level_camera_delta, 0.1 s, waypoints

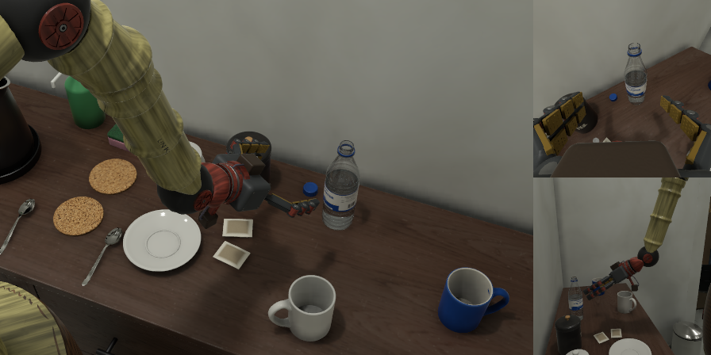R 46 942 847, 58 57 58, 65 10 -75, 132. Camera 1118, 1 74 67, 100 -1 0

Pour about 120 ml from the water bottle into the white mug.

R519514496503501490500
